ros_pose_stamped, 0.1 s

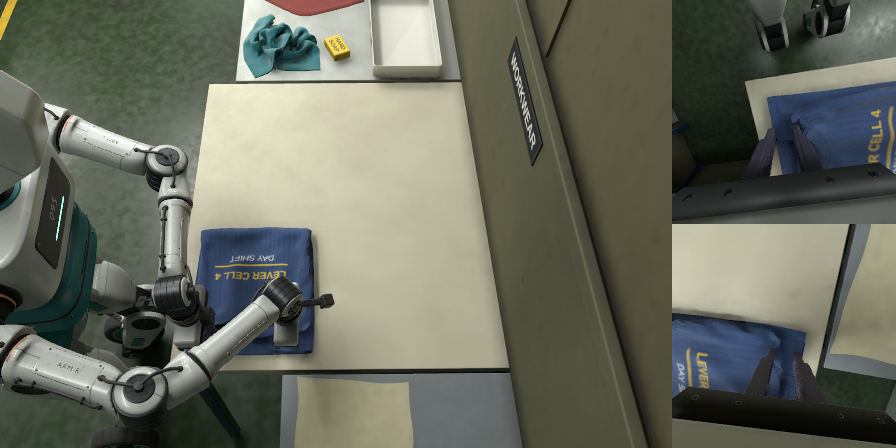R 569 -165 39, 1 8 -100, -10 -99 -8, 34. L 385 -162 38, 10 -1 -99, 10 100 0, 32. Base. Camera 620 -653 1310, 5 52 -85, 99 -10 0
right_pose: {position: {x: 0.5688, y: -0.1647, z: 0.0391}, orientation: {x: -0.998, y: 0.048, z: -0.002, w: 0.042}}
right_gripper: {position: 0.0336}
left_pose: {position: {x: 0.3852, y: -0.1616, z: 0.0382}, orientation: {x: 0.050, y: 0.997, z: -0.001, w: 0.052}}
left_gripper: {position: 0.0324}
base: {forward: 0.0000, left: 0.0000, turn_left: 0.000}

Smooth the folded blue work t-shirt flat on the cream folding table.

right_pose: {position: {x: 0.5684, y: -0.1685, z: 0.0391}, orientation: {x: -0.998, y: 0.048, z: -0.001, w: 0.034}}
left_pose: {position: {x: 0.3849, y: -0.1646, z: 0.0382}, orientation: {x: 0.050, y: 0.997, z: -0.002, w: 0.052}}
